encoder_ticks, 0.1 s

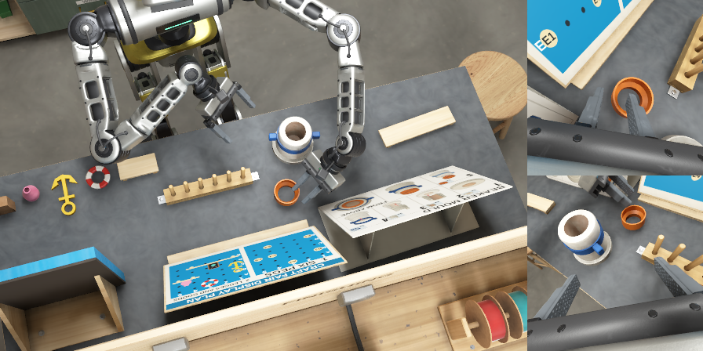R joints 67 14 -69 130 -142 97 61, 370 63 148, 57 42 -71, 59 -81 0, 110. L joints 93 37 -111 62 -36 53 -72, 599 155 65, 17 -66 -73, -97 -26 0, 34. Torso joints 390. Base. Camera 971 -182 1662, -27 15 -95, 39 92 4
2809,2207,1263,3528,437,3153,2743,110,3108,2467,785,2756,1640,2651,1233,34,390,0,0,2048

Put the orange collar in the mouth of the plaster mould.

2809,2207,1263,3528,437,3153,2743,110,3105,2463,786,2754,1640,2647,1232,34,390,0,0,2048
